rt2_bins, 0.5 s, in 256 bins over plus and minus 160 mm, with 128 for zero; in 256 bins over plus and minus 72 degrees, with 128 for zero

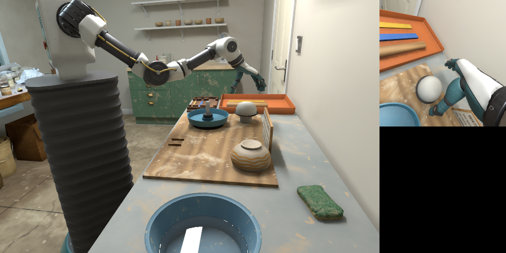R 622 -422 159, -1 -1 -100, 97 -25 -1, 96, tips 16 -22 117, 21 116 119, 4 117 119, -12 117 116, -28 114 95. Base. Camera -164 -1188 412, 49 79 -36, 84 -54 -5

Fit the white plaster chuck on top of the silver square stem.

0 128 127 81 128 128 128 0 128 128 128 128 127 128 128 127 128 128 127 128 128 127 129 128 128 128
